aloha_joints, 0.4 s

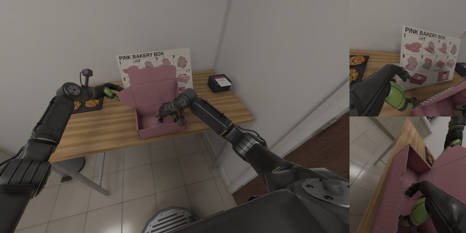R joints 40 26 -38 91 49 -72 -36, 551 -121 883, 23 -16 -96, 39 92 -6, 59, tips 15 10 125, 24 83 126, 7 84 125, -10 41 66, -22 39 59. L joints 59 20 -37 57 75 -55 28, 680 80 999, -7 -77 -64, -100 4 7, 52, tips 15 -13 124, 24 -81 126, 6 -81 125, -10 -40 66, -22 -39 60. Torso joints 454. Base. Head -17 48. Camera 98 -23 1422, 64 -19 -74, -29 -96 0
[1.031, 0.348, -0.651, 0.992, 1.313, -0.963, 0.481, 0.55, 0.015, -0.013, 0.124, 0.024, -0.081, 0.126, 0.006, -0.081, 0.125, -0.010, -0.040, 0.066, -0.022, -0.039, 0.060, 0.706, 0.449, -0.661, 1.587, 0.862, -1.264, -0.637, 0.61, 0.015, 0.010, 0.125, 0.024, 0.083, 0.126, 0.007, 0.084, 0.125, -0.010, 0.041, 0.066, -0.022, 0.039, 0.059, 0.454, 0.000, 0.000, 0.000, -0.291, 0.832]

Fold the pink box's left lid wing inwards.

[0.967, 0.425, -0.687, 1.169, 1.314, -0.947, 0.568, 0.55, 0.015, -0.013, 0.124, 0.024, -0.080, 0.126, 0.006, -0.081, 0.125, -0.010, -0.040, 0.066, -0.021, -0.039, 0.059, 0.708, 0.444, -0.672, 1.575, 0.849, -1.270, -0.633, 0.65, 0.014, 0.009, 0.125, 0.026, 0.091, 0.126, 0.007, 0.085, 0.125, -0.010, 0.041, 0.066, -0.021, 0.039, 0.059, 0.452, 0.000, 0.000, 0.000, -0.290, 0.832]
